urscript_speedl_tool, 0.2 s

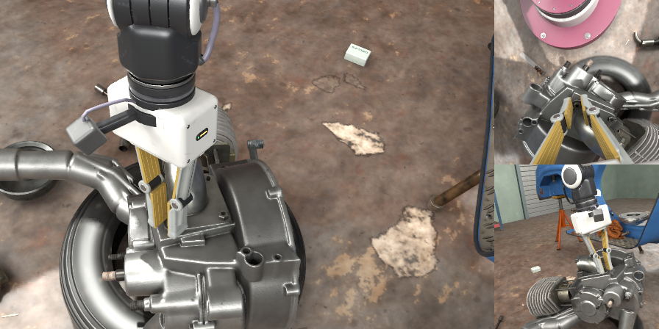R -40 531 319, 3 98 -21, -82 14 56, 18. Camera 871, 8 79 60, 99 -10 0

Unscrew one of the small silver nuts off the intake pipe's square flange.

speedl(in_tool([-0.003, 0.007, 0.004, -0.02, -0.03, 1.60]), a=5)
rq_move(223)
